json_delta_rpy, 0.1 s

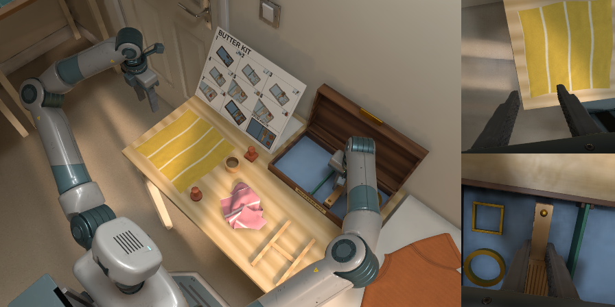R 735 -193 52, 0 0 -100, 0 100 0, 23. L 456 438 230, 0 0 -100, 0 -100 0, 60. Base. Camera 74 -357 1259, 36 38 -85, 70 -71 -2

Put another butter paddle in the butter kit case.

{"right": {"grip": 0.01}}
